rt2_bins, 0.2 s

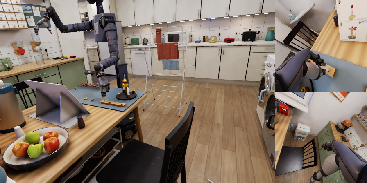R 608 -59 1314, 0 0 -100, 100 0 0, 96, tips 15 -12 123, 21 106 124, 4 106 125, -13 107 122, -28 104 102. L 359 629 830, 0 0 -100, -13 -99 0, 6, tips 15 -35 125, 24 -56 126, 6 -56 126, -10 -40 66, -21 -40 59. Base. Camera 718 1753 1270, -48 -80 -35, -84 53 -7

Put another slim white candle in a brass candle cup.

0 128 128 128 128 128 128 0 128 128 128 128 128 128 128 128 128 128 128 128 128 128 128 128 128 128 128 128 128 255 129 123 127 127 130 128 128 127 128 128 128 128 128 128 128 128 128 128
